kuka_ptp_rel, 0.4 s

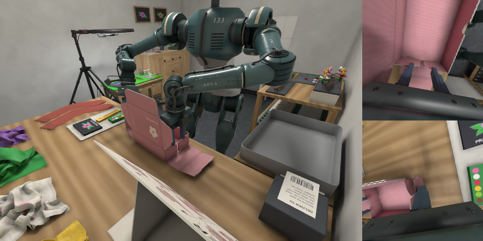R joints 52 55 -67 115 56 -72 68, 459 -206 103, 33 16 -93, -16 -96 -22, 0. L joints 75 23 -93 85 78 -81 -38, 474 77 72, -3 0 -100, -98 18 3, 44. Torso joints 437. Base. Camera 886 371 450, -72 -48 -51, -55 84 -2

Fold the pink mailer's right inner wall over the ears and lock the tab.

R: PTP_REL {A1 3.51, A2 -14.69, A3 -9.04, A4 3.46, A5 -23.97, A6 -14.93, A7 15.10}
R: GRIP(14.0)
L: PTP_REL {A1 0.06, A2 0.01, A3 0.01, A4 0.21, A5 -0.01, A6 -0.09, A7 0.19}
L: GRIP(45.0)
SET_torso({t1 -0.9})
